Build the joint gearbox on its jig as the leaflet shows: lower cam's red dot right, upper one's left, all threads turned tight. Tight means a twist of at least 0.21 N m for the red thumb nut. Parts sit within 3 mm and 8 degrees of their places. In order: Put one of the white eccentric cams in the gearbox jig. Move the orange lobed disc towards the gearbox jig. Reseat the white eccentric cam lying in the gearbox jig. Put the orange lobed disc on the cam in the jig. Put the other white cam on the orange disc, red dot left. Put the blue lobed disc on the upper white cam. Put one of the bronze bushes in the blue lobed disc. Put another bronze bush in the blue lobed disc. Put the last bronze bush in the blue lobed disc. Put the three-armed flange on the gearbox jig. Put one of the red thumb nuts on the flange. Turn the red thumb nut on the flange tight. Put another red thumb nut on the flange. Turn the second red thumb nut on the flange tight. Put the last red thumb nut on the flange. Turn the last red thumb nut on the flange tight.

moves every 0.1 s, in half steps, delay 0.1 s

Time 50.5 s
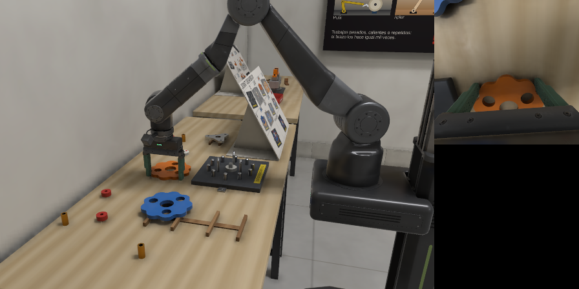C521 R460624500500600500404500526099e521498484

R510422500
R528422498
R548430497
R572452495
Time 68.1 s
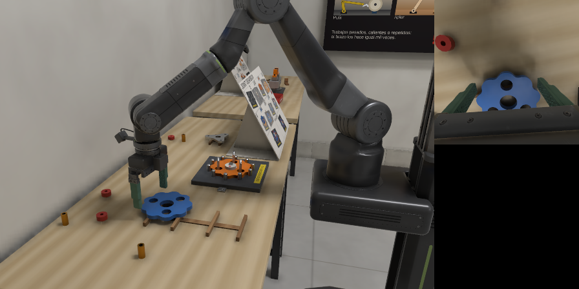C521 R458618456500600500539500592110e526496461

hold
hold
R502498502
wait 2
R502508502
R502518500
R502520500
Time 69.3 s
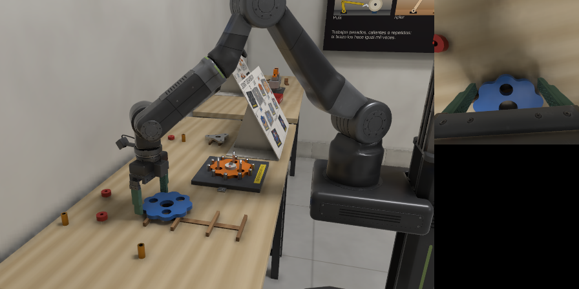C521 R458622456500600500539500592110e524499460

hold
R502498502500500500500
hold
hold
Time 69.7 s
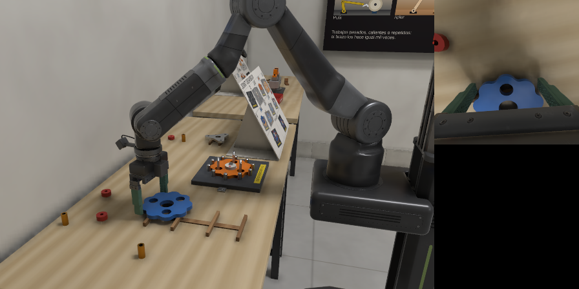C521 R458622456500600500539500592110e524499460

hold
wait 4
R502474502
R502448502
R508426508500504500500
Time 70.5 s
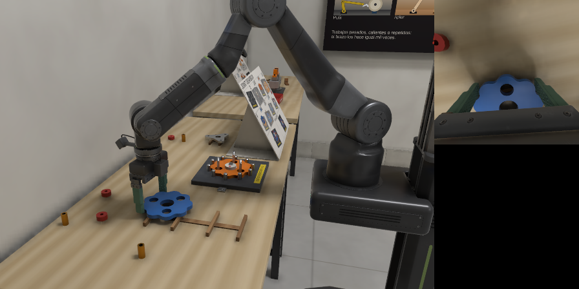C521 R458621456500600500539500592099e525498460

R518420518500512500500
R537428537500524500500
R553446555500536500500
R565470569500546500500
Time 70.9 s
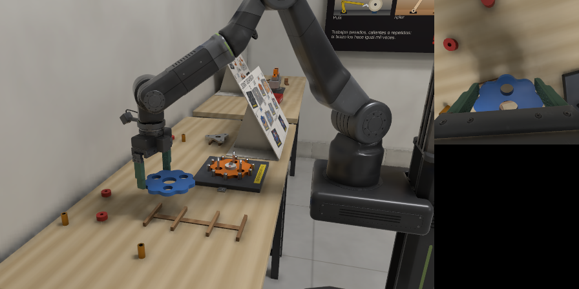C521 R462605460500600500548500588099e534488465

R573488577500552498500
R577496581500554498500
R577498581500554500500
R577498579500552500500
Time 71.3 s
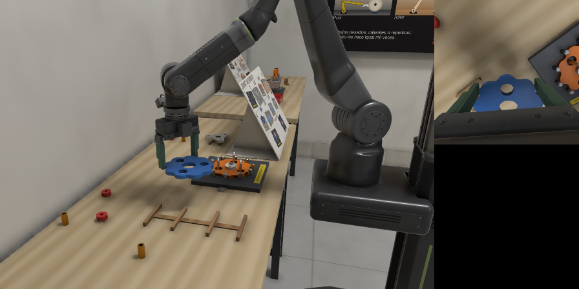C521 R477601476500600500577500564099e545479473

R577498579500552498500
R575498579500554498500
R575498579500554500500
R575498579500552500500
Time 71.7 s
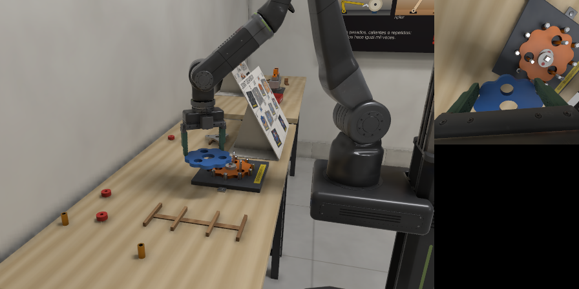C521 R493601494500600500596500527099e554474481

R575498579500552500500
R571504575500550500500
R563514565500544500500
R541526541500528498500
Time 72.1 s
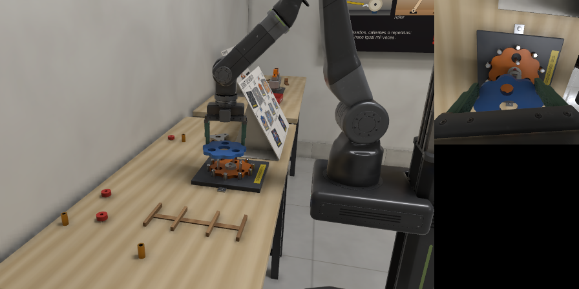C521 R509602511499600499599501488099e563471489

R516530518502510498500
R504520504502502500500
R502506498
hold
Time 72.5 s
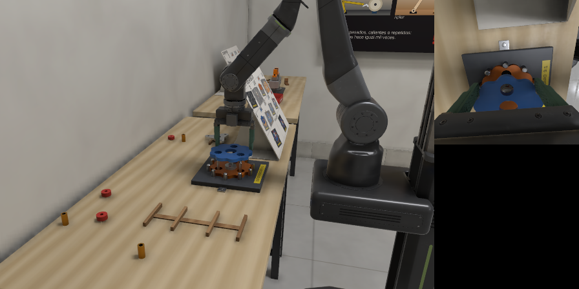C521 R515607517500600500597500475099e560472492

hold
hold
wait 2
R500500498
hold
